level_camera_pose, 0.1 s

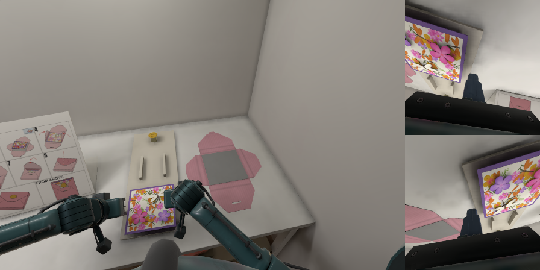R -66 576 330, -15 86 48, -98 -8 -16, 0. L -270 578 294, -1 86 51, -98 9 -18, 0. Base. Head -10 42. Camera 627, 0 67 74, 100 0 0
R483644332485586548402492484000 L432644324499586551402509482000 B500500500 E500500

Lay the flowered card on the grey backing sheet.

R483644332484586548402492483000 L433645324499586551402509483000 E501499
